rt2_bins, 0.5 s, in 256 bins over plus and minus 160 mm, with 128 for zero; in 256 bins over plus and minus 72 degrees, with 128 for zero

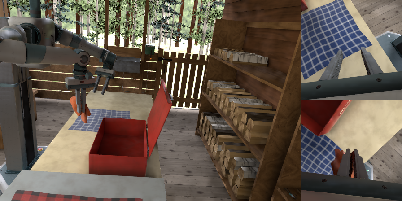R 449 -466 948, 0 1 -100, -85 -53 -1, 9. L 460 -63 916, -21 -54 -81, -94 34 2, 52. Base. Camera 721 -1489 1386, 6 94 -33, 100 -3 9

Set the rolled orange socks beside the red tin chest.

0 93 36 101 128 128 128 243 150 110 108 168 117 149 151 128 128 128
